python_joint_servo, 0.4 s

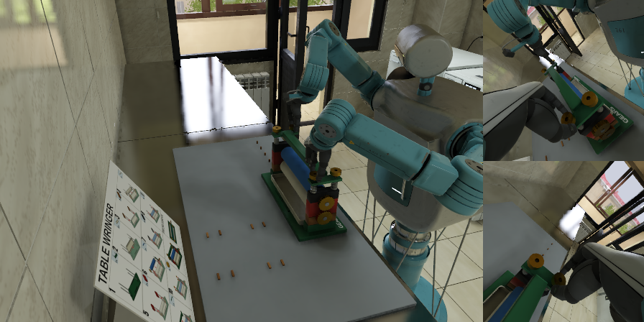R joints 147 13 -120 96 121 -108 156, 451 -152 215, 0 0 -100, -4 -100 0, 14, tips 15 27 124, 15 67 125, 7 45 62. L joints 113 40 -79 84 124 -84 -44, 510 147 216, 0 1 -100, 5 100 1, 13, tips 16 -27 124, 16 -66 125, 6 -45 63. Torso joints 240. Base. Camera 889 865 713, -21 -84 -50, -97 25 -2
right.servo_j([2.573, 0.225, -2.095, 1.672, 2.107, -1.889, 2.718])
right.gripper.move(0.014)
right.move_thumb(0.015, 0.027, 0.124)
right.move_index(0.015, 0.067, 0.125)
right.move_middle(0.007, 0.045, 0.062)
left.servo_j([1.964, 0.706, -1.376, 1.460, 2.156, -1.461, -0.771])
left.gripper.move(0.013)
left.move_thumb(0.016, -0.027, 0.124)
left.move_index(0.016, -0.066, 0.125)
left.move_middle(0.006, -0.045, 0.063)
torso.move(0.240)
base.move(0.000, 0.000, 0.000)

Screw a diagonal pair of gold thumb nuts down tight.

right.servo_j([2.624, 0.469, -1.968, 2.046, 1.732, -1.649, 2.127])
right.gripper.move(0.017)
right.move_thumb(0.014, 0.025, 0.124)
right.move_index(0.016, 0.069, 0.125)
left.servo_j([2.171, 0.855, -1.578, 1.868, 1.732, -1.161, 0.314])
left.gripper.move(0.016)
left.move_thumb(0.017, -0.025, 0.124)
left.move_index(0.016, -0.068, 0.125)
left.move_middle(0.006, -0.044, 0.063)
torso.move(0.238)
